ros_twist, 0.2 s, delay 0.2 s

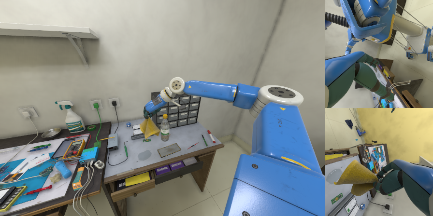R 588 -260 1018, 54 1 -84, 3 100 3, 0, tips 18 43 121, 21 61 124, 4 41 123. L 300 362 1043, 46 -21 -87, 42 91 0, 95, tips 15 8 124, 21 -102 126, 4 -101 126. Base. Head -32 27. Camera 130 -49 1319, 75 -48 -45, -54 -84 0

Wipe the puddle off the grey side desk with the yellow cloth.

right_twist: {linear: {x: 0.020, y: 0.053, z: -0.228}, angular: {x: 0.00, y: 0.02, z: 0.15}}
right_gripper: {position: 0.000}
right_thumb: {thumb_x: 0.000, thumb_y: 0.000, thumb_z: 0.000}
right_index: {index_x: 0.000, index_y: 0.000, index_z: 0.000}
right_middle: {middle_x: 0.000, middle_y: 0.000, middle_z: 0.000}
left_twist: {linear: {x: 0.000, y: 0.000, z: 0.000}, angular: {x: 0.00, y: 0.00, z: 0.00}}
left_gripper: {position: 0.095}
left_thumb: {thumb_x: 0.000, thumb_y: 0.000, thumb_z: 0.000}
left_index: {index_x: 0.000, index_y: 0.000, index_z: 0.000}
left_middle: {middle_x: 0.000, middle_y: 0.000, middle_z: 0.000}
cmd_vel: {linear: {x: 0.000, y: 0.000}, angular: {z: 0.00}}
head: {pan: 0.00, tilt: 0.00}
